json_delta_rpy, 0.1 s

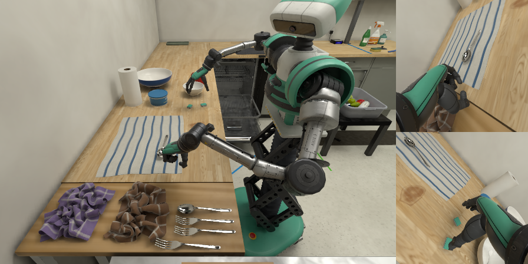R 422 -321 1041, -1 0 -100, 96 27 0, 96, tips 15 -12 123, 21 106 124, 4 106 125, -13 107 122, -28 104 102. L 497 245 974, 5 6 -100, -78 62 0, 10, tips 18 -29 106, 18 -65 108, 6 -43 74, -10 -40 66, -21 -39 60. Base. Camera 397 856 1557, 2 -82 -57, -100 -2 -1

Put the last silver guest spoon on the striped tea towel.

{"left": {"position": {"x": -7.0, "y": 12.9, "z": -0.4}, "rotation": {"roll": 0.0, "pitch": 0.1, "yaw": -3.5}}}
